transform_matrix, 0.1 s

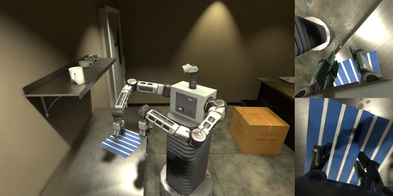R 593 -313 53, 1 1 -100, -97 -25 -1, 76. L 510 -84 127, 1 0 -100, 98 21 1, 45. Camera 1216 727 944, -62 -67 -41, -73 68 -3
right matrix: 0.248 -0.969 0.011 0.593 -0.969 -0.248 0.011 -0.313 -0.008 -0.014 -1.000 0.053; gripper: 0.076
left matrix: -0.209 0.978 0.014 0.510 0.978 0.209 -0.002 -0.084 -0.005 0.013 -1.000 0.127; gripper: 0.045

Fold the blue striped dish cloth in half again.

right matrix: 0.249 -0.969 0.003 0.598 -0.969 -0.249 0.008 -0.360 -0.007 -0.005 -1.000 0.065; gripper: 0.048
left matrix: -0.260 0.966 -0.002 0.525 0.966 0.260 -0.009 -0.133 -0.008 -0.004 -1.000 0.112; gripper: 0.042
